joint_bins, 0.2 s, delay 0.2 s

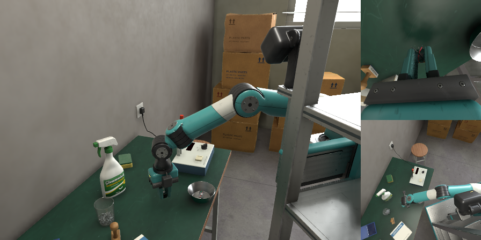R joints -77 72 55 1 53 70, 368 499 754, 1 0 -100, 12 -99 0, 17. Torso joints 627. Camera -369 656 1355, 88 -27 -39, -29 -96 -1

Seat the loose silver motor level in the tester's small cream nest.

139 115 152 131 117 50 31 128
